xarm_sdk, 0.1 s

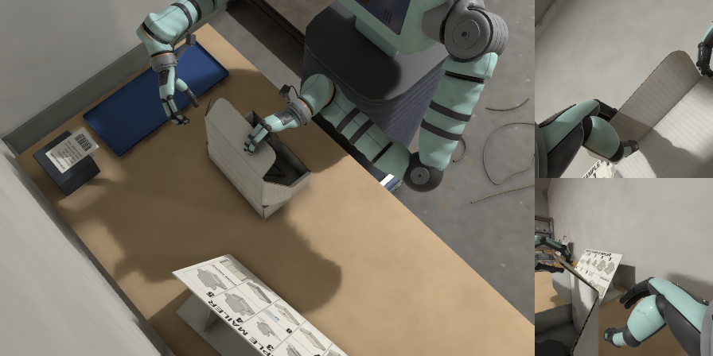R 515 -146 1007, -15 69 -70, 87 43 23, 44, tips 13 12 104, 17 68 105, 4 68 105. L 481 44 1047, 79 0 -61, -61 0 -79, 17, tips 13 -26 104, 18 -56 105, 4 -55 105. Base. Camera 853 487 2194, -28 -29 -92, -74 67 1
right.set_servo_cartesian([515.3, -146.3, 1006.9, 161.9, -42.2, 128.5])
right.set_gripper_position(460)
right.move_thumb(12.7, 11.6, 104.2)
right.move_index(17.3, 67.8, 105.0)
right.move_middle(3.8, 67.7, 105.4)
left.set_servo_cartesian([481.0, 44.3, 1047.2, -127.5, 0.0, -89.7])
left.set_gripper_position(179)
left.move_thumb(13.1, -25.9, 104.2)
left.move_index(18.2, -55.7, 105.4)
left.move_middle(3.6, -55.3, 105.0)
base.move(0.0, 0.0, 0.0)

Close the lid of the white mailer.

right.set_servo_cartesian([515.2, -146.4, 1006.9, 161.9, -42.2, 128.6])
right.set_gripper_position(464)
right.move_thumb(12.8, 11.3, 104.3)
right.move_index(17.2, 68.0, 105.0)
right.move_middle(3.8, 67.9, 105.4)
left.set_servo_cartesian([481.0, 44.2, 1047.4, -127.5, 0.0, -89.7])
left.set_gripper_position(462)
left.move_thumb(13.1, -11.2, 104.1)
left.move_index(17.7, -68.0, 104.9)
left.move_middle(3.6, -68.4, 105.0)
